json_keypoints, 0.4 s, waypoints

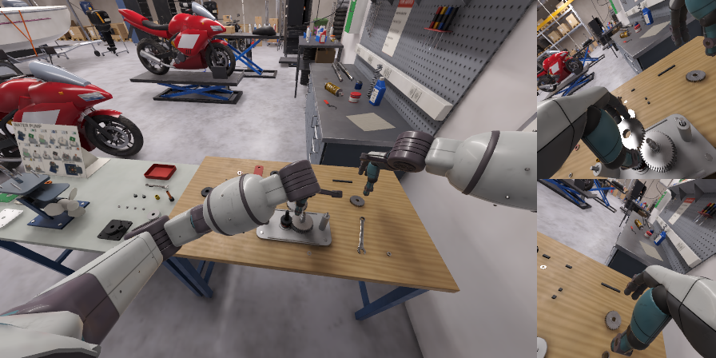R 693 -304 179, 0 -1 -100, 99 -17 1, 90, tips 21 3 153, 34 113 155, 9 113 154. L 584 -45 149, 1 0 -100, -100 -3 -1, 66, tips 22 -14 153, 34 -100 155, 9 -101 154. Base. Camera 157 10 671, 71 9 -70, 12 -99 0
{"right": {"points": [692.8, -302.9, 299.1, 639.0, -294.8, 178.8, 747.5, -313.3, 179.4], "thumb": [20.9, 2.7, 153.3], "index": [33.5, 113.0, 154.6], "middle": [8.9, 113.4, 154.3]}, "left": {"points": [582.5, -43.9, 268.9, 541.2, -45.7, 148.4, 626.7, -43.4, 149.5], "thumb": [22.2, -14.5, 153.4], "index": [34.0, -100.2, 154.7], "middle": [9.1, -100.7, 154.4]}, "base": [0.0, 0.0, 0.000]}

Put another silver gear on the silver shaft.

{"right": {"points": [692.3, -302.8, 298.5, 638.4, -294.7, 178.2, 747.0, -313.2, 178.8], "thumb": [21.0, 3.4, 153.3], "index": [33.7, 113.4, 154.6], "middle": [8.9, 113.2, 154.3]}, "left": {"points": [565.3, -75.2, 256.2, 530.3, -76.2, 136.0, 601.2, -75.6, 136.3], "thumb": [24.1, -40.3, 150.2], "index": [32.7, -87.9, 153.5], "middle": [8.9, -88.4, 152.2]}, "base": [-0.1, -0.1, 0.000]}
